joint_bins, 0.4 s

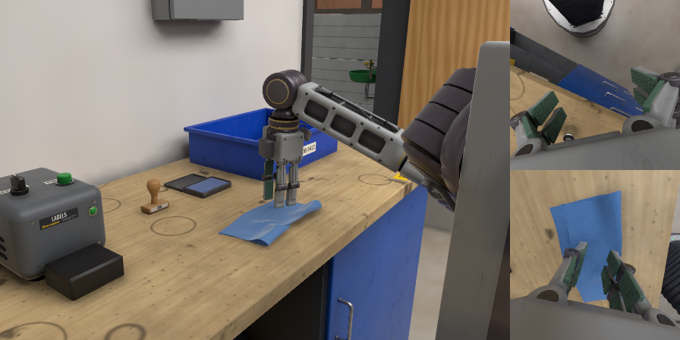R joints -52 39 80 107 64 -110 -56, 138 -758 56, 2 -4 -100, -33 94 -4, 36. L joints 90 22 -83 98 91 -97 76, 507 -20 134, 0 0 -100, 0 100 0, 112. Torso joints 315. Camera 315 139 413, -13 -94 -31, -99 13 0

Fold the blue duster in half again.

134 132 134 113 120 120 170 82 128 128 128 128 128 128 128 255 128
